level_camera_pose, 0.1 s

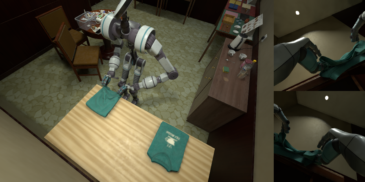R -310 1161 856, -24 17 -96, -5 -98 -17, 32, tips 22 31 153, 30 84 155, 6 84 154. L -131 1158 750, -70 17 -70, 12 99 12, 36, tips 24 -29 154, 30 -87 155, 6 -84 154. Base. Camera 2012, 4 83 56, 100 -5 0
R422790464476517404495402483032t500500500i500500500m500500500 L467790438430517430512599512036t500500500i500500500m500500500 B500500500

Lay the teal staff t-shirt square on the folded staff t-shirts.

R422789464476517404495402483030t500500501i500499500 L467789437430517430512599512031t498497500i500503500
